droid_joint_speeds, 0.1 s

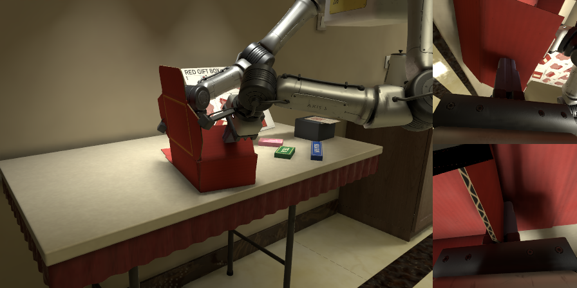R joints 40 0 -60 51 37 -80 28, 523 -7 26, -6 -1 -100, 27 -96 -1, 3. L joints 7 27 -14 98 64 -77 30, 462 211 134, 17 -64 -75, 20 -72 67, 0. Torso joints 474. Base. Camera 621 1006 338, -15 -95 -27, -99 15 1

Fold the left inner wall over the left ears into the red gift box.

[0.00, 0.00, 0.00, 0.00, 0.00, 0.00, 0.00, 1.00, 0.10, 0.01, -0.17, 0.05, -0.33, -0.12, 0.24, 0.57, 0.000, 0.000, 0.000, 0.00]
